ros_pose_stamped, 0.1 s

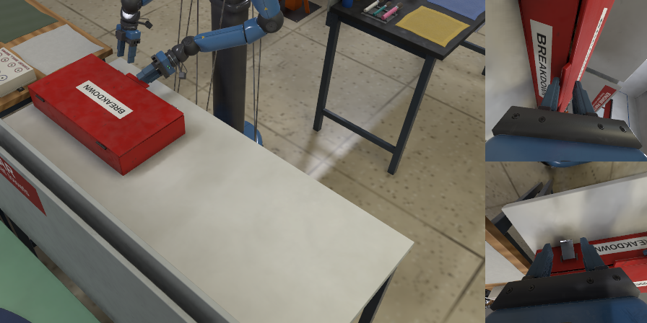R 333 -143 95, 29 0 -96, -2 100 0, 54. L 390 34 108, 87 -29 -40, 41 0 91, 28. Base. Camera 1299 1364 1305, -52 -46 -72, -68 73 3
right_pose: {position: {x: 0.3335, y: -0.1431, z: 0.0954}, orientation: {x: -0.009, y: 0.989, z: 0.001, w: 0.147}}
right_gripper: {position: 0.0541}
left_pose: {position: {x: 0.3901, y: 0.0340, z: 0.1079}, orientation: {x: 0.644, y: 0.532, z: 0.291, w: 0.466}}
left_gripper: {position: 0.0280}
base: {forward: 0.0000, left: 0.0000, turn_left: 0.000}

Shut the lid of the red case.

right_pose: {position: {x: 0.3335, y: -0.1431, z: 0.0957}, orientation: {x: -0.009, y: 0.989, z: 0.001, w: 0.147}}
left_pose: {position: {x: 0.3898, y: 0.0339, z: 0.1035}, orientation: {x: 0.642, y: 0.532, z: 0.298, w: 0.465}}
left_gripper: {position: 0.0340}
base: {forward: 0.0000, left: 0.0001, turn_left: 0.000}
